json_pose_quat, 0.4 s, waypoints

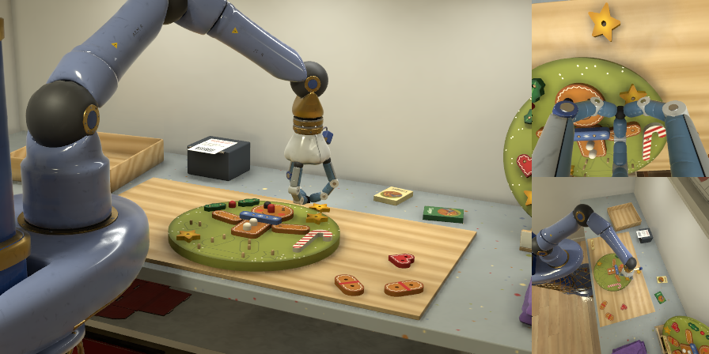R 543 -218 67, 1 0 -100, -55 -83 0, 12, tips 0 -14 132, 12 7 132, -12 6 132. Base. Camera -1009 -859 650, 86 41 -30, 43 -90 2
{"arm": {"position": [0.543, -0.218, 0.067], "rotation": [0.001, 0.957, -0.289, 0.006], "gripper": 0.012, "thumb": [0.000, -0.014, 0.132], "index": [0.012, 0.007, 0.132], "middle": [-0.012, 0.006, 0.132]}, "base": [0.000, 0.000, 0.000]}

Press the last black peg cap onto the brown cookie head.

{"arm": {"position": [0.547, -0.167, 0.060], "rotation": [0.000, 0.966, -0.258, 0.002], "gripper": 0.000, "thumb": [0.000, -0.013, 0.132], "index": [0.010, 0.006, 0.130], "middle": [-0.009, 0.005, 0.130]}}
